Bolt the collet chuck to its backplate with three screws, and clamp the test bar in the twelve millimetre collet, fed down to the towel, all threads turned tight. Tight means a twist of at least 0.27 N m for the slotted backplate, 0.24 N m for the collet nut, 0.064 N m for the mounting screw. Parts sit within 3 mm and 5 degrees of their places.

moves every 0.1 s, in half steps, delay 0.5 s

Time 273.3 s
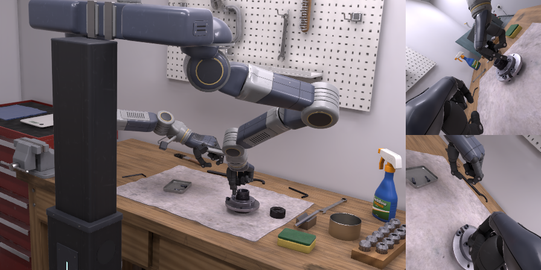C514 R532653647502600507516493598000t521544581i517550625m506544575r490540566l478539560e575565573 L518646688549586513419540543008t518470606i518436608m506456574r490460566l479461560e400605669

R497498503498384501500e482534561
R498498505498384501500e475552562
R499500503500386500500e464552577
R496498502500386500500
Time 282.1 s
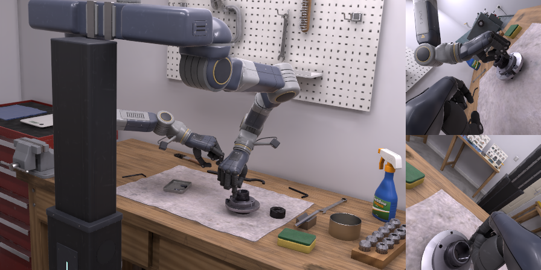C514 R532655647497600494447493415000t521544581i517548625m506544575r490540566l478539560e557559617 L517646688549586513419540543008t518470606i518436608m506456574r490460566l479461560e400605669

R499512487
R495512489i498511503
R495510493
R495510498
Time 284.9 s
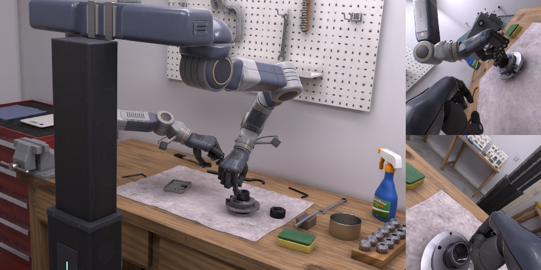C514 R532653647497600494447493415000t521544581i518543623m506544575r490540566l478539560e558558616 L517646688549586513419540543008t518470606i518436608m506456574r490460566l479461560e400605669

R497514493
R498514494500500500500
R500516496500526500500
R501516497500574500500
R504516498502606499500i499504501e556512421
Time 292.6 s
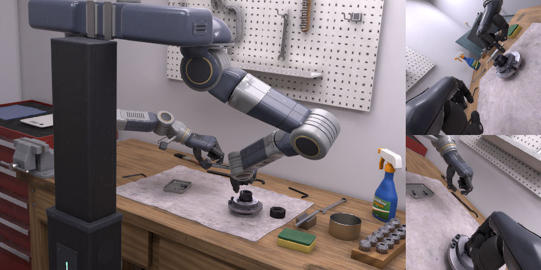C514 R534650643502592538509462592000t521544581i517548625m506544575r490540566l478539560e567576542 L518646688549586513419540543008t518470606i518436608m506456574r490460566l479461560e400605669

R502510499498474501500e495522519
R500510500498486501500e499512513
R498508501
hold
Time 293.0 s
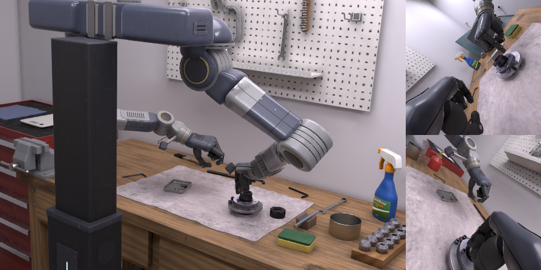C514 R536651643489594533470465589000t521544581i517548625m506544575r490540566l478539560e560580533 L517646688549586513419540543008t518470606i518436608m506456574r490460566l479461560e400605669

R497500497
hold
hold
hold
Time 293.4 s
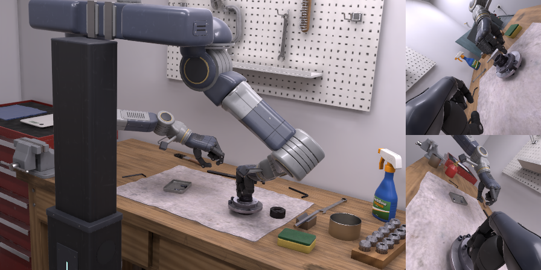C514 R536653643484594530456466583000t521544581i517548625m506544575r490540566l478539560e557586535 L518646688549586513419540543008t518470606i518436608m506456574r490460566l479461560e400605669

hold
R498500501
hold
hold
hold
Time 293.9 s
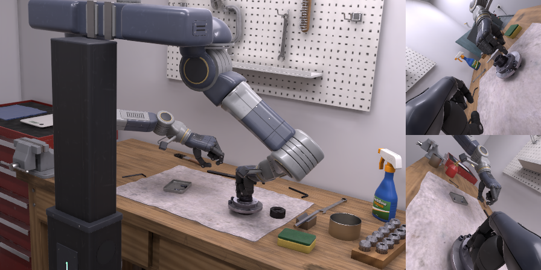C514 R536653643484594530456466583000t521544581i517548625m506544575r490540566l478539560e557587535 L517646688549586513419540543008t518470606i518436608m506456574r490460566l479461560e400605669

R497502497502500499500
R494504496
R494504496
R497504497
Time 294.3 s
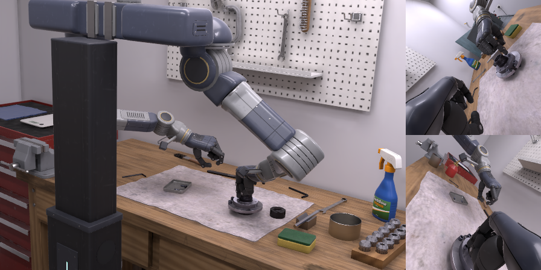C514 R536653643484594530456466583000t521544581i517548625m506544575r490540566l478539560e557587535 L517646688549586513419540543008t518470606i518436608m506456574r490460566l479461560e400605669

R499506498
R498506501
R497504503
R496504506
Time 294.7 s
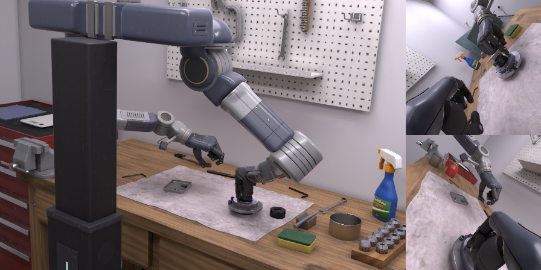C514 R536654642484594530456466583000t521544581i517548625m506544575r490540566l478539560e556587535 L517646688549586513419540543008t518470606i518436608m506456574r490460566l479461560e400605669

R499504507
R500504506i499501500
R503502503
R506502500
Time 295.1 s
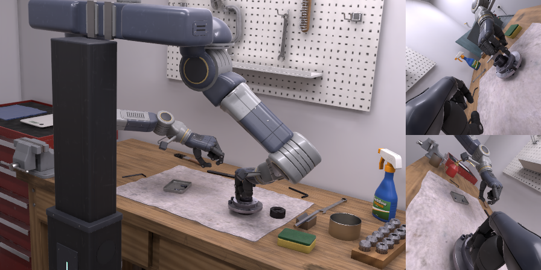C514 R535655643484594530456465583000t521544581i518547624m506544575r490540566l478539560e555588535 L517646688549586513419540543008t518470606i518436608m506456574r490460566l479461560e400605669

R507504497i499502501
R506504493i499503501
R505502491
R503502490i500499500
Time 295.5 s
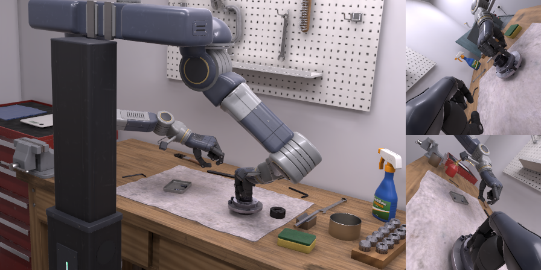C514 R536655644484594530456465583000t521544581i517546624m506544575r490540566l478539560e556589537 L517646688549586513419540543008t518470606i518436608m506456574r490460566l479461560e400605669

R499504492
R494504491
R491502493
R491502495
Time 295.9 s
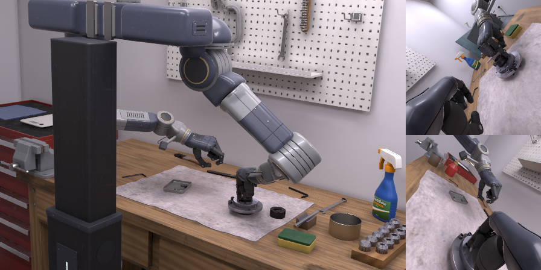C514 R537655643484594531456465583000t521544581i517549625m506544575r490540566l478539560e555589536 L517646688549586513419540543008t518470606i518436608m506456574r490460566l479461560e400605669

R490504497i500497499
R490504502
R491504504i500497499
R493504505i500497499
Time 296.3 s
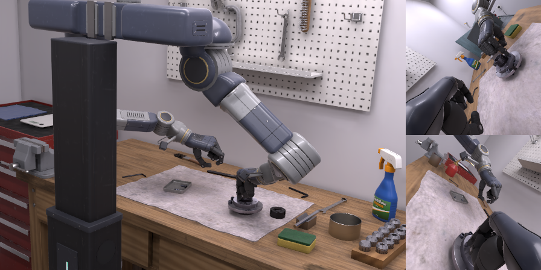C514 R536655642484594531456465583000t521544581i517550625m506544575r490540566l478539560e555588535 L517646688549586513419540543008t518470606i518436608m506456574r490460566l479461560e400605669

R498504505
R502504504
R503504503i500501500
R507504501i499502501
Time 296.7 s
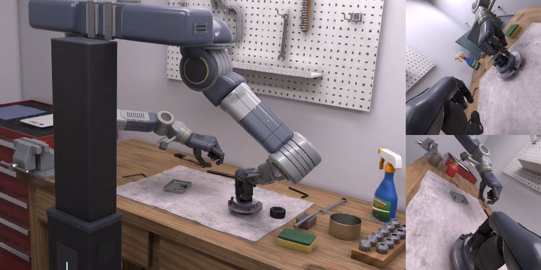C514 R535655643484594531456465583000t521544581i517548625m506544575r490540566l478539560e555588535 L518646688549586513419540543008t518470606i518436608m506456574r490460566l479461560e400605669

R508504499
R509504494i499503501
R508504493i499503501
R503504492
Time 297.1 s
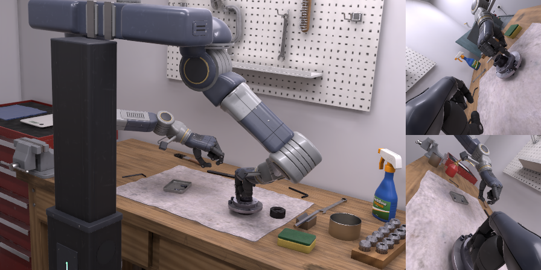C514 R535655644484594530456465583000t521544581i518545623m506544575r490540566l478539560e556588536 L517646688549586513419540543008t518470606i518436608m506456574r490460566l479461560e400605669

R498504490i500501500
R494504491
R493504492
R491504495
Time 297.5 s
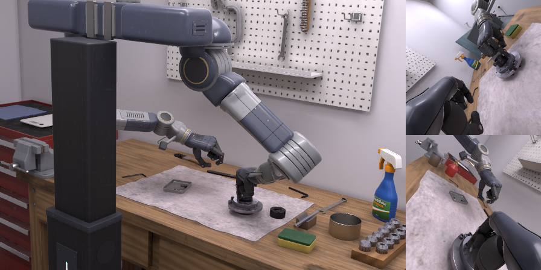C514 R537655643484594530456465583000t521544581i517547624m506544575r490540566l478539560e556588536 L517646688549586513419540543008t518470606i518436608m506456574r490460566l479461560e400605669

R490504497i500497499
R489504500
Ri500496499
R493504499i500496499
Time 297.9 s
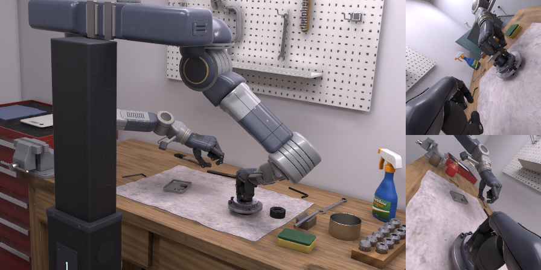C514 R536655642484594531456465583000t521544581i517551625m506544575r490540566l478539560e555588535 L517646688549586513419540543008t518470606i518436608m506456574r490460566l479461560e400605669

Ri501494498
Ri501495498
hold
R493508499i501495498
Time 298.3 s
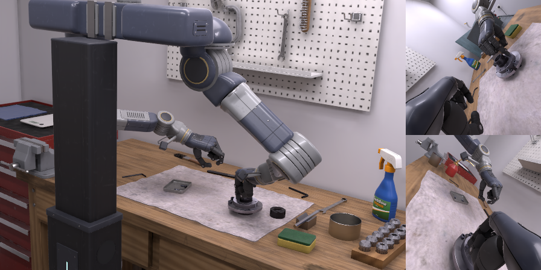C514 R536655643484594531456465583000t521544581i517550625m506544575r490540566l478539560e555588535 L518646688549586513419540543008t518470606i518436608m506456574r490460566l479461560e400605669

R492510501i501494497
R497508503i501494497
R503508501i501495498
R506508500
R509508496i501496498
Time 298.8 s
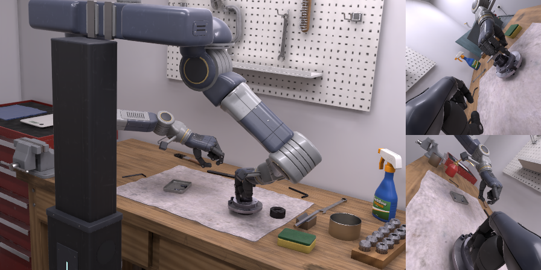C514 R535655643484594531456465583000t521544581i517547624m506544575r490540566l478539560e555588535 L517646688549586513419540543008t518470606i518436608m506456574r490460566l479461560e400605669

R510508492i501495498
R508508488
R506510487i501493497
R501510487
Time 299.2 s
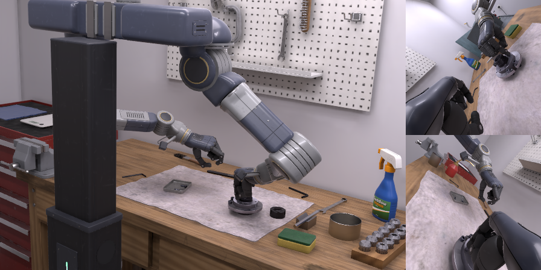C514 R535655644484594531456465583000t521544581i518544623m506544575r490540566l478539560e556589536 L517646688549586513419540543008t518470606i518436608m506456574r490460566l479461560e400605669

R497510488i501492496
R494510491
R491508495i501491496
R492508497i501492496e494508502
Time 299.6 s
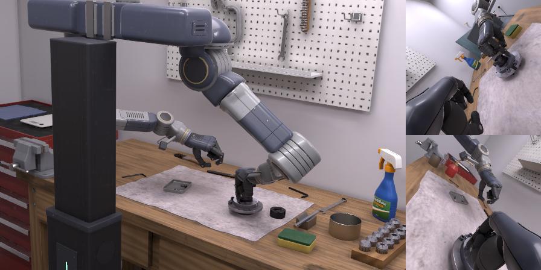C514 R536655643483594531456465583000t521544581i518545623m506544575r490540566l478539560e555589536 L517646688549586513419540543008t518470606i518436608m506456574r490460566l479461560e400605669

R494508500i501492496e495510504
R497508503i500496498e501506508
R502508504i500495498e502504510
R507508501e500504506
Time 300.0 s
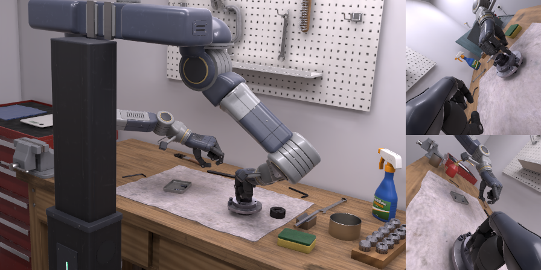C514 R535655642484594531456465583000t521544581i519544623m506544575r490540566l478539560e555588535 L517646688549586513419540543008t518470606i518436608m506456574r490460566l479461560e400605669

R508508499e498504505
R509510496i501496498e496504502
R509510494i501497498e495504498
R509510490i500498498e496504495
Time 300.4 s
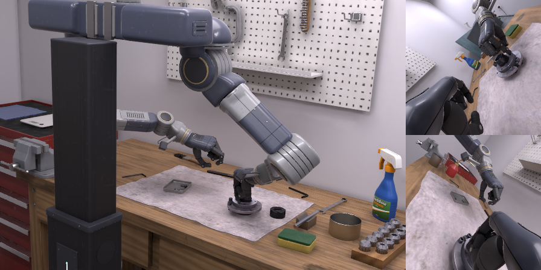C514 R534656644484594531456465583000t521544581i519540621m506544575r490540566l478539560e555589536 L517646688549586513419540543008t518470606i518436608m506456574r490460566l479461560e400605669

R506510489i499501500
R501510487
R497510488i500497499
R494510491
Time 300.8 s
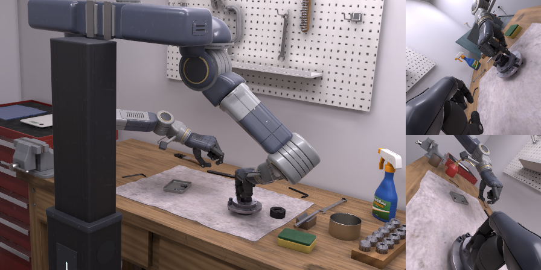C514 R535655644483594531456465583000t521543580i519540621m506544575r490540566l478539560e555589536 L517646688549586513419540543008t518470606i518436608m506456574r490460566l479461560e400605669

R492510497i501494498
R489510500i501494497
R490510502i500496498
R493510503
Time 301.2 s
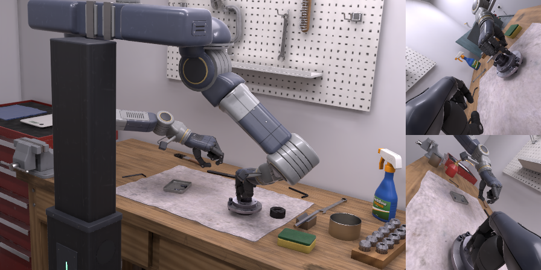C514 R536655643483594531456465583000t521544581i518544623m506544575r490540566l478539560e554589535 L517646688549586513419540543008t518470606i518436608m506456574r490460566l479461560e400605669

R497510503i499500500
R501510502i499502500
R504510500
R507510497i498503501
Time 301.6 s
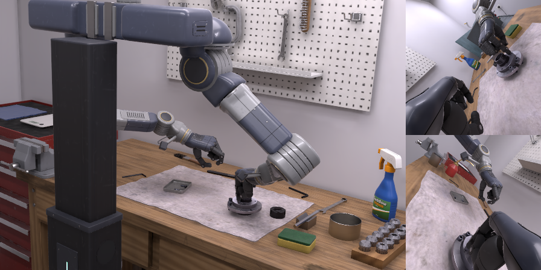C514 R535655643484594531456465583000t521544581i518542622m506544575r490540566l478539560e555589535 L517646688549586513419540543008t518470606i518436608m506456574r490460566l479461560e400605669

R509510494
R508510493i499502501
R504510490i499500500
R502510488
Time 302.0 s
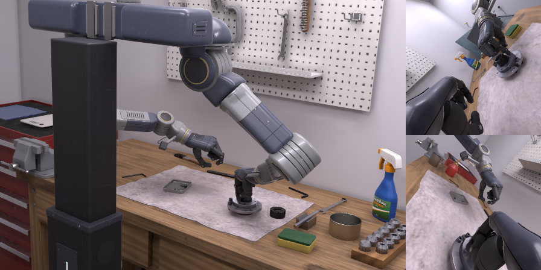C514 R535655644484594531456465583000t521544581i519540621m506544575r490540566l478539560e555589536 L517646688549586513419540543008t518470606i518436608m506456574r490460566l479461560e400605669

R498510490i499499500
R494510491i500497499
R491512495i500496498
R489512500i501494497
